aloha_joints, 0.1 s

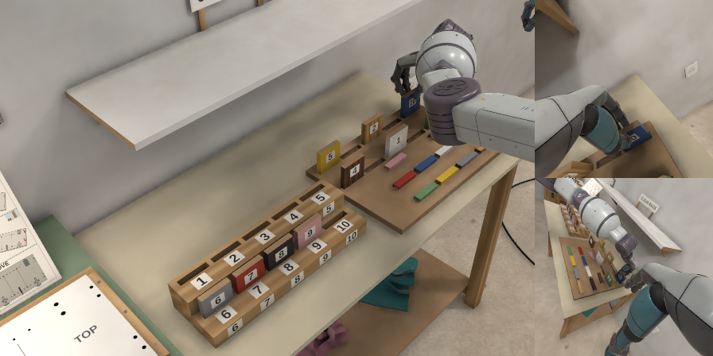R joints 11 62 39 118 88 -87 -19, 508 -531 1081, 0 0 -100, 83 55 0, 119, tips 21 -14 152, 30 130 154, 6 130 155. L joints 95 -12 -88 54 38 -68 68, 819 -343 853, 0 0 -100, -99 12 0, 14, tips 21 -41 153, 29 -76 154, 6 -76 154. Torso joints 473. Base. Camera 98 1066 1824, 53 -55 -64, -75 -66 -7
[1.665, -0.207, -1.536, 0.941, 0.658, -1.181, 1.194, 0.12, 0.021, -0.041, 0.153, 0.029, -0.076, 0.154, 0.006, -0.076, 0.154, 0.185, 1.089, 0.684, 2.051, 1.536, -1.526, -0.339, 1.00, 0.021, -0.014, 0.152, 0.030, 0.130, 0.154, 0.006, 0.130, 0.155, 0.473, 0.000, 0.000, 0.000]

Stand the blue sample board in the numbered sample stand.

[1.665, -0.207, -1.537, 0.942, 0.657, -1.181, 1.195, 0.08, 0.021, -0.043, 0.153, 0.029, -0.073, 0.154, 0.006, -0.075, 0.154, 0.185, 1.089, 0.684, 2.051, 1.536, -1.526, -0.339, 1.00, 0.021, -0.014, 0.152, 0.030, 0.130, 0.154, 0.006, 0.130, 0.155, 0.473, 0.000, 0.000, 0.000]
